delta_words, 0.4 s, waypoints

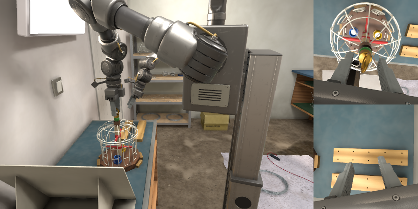R -179 431 1184, -47 87 -10, -20 0 98, 44. L -195 344 861, 0 100 0, 16 0 99, 44. Base. Camera 1451, 0 34 94, 100 1 0

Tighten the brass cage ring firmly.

R right 0 tipaway 0 L left 1 ccw 51 B500500500
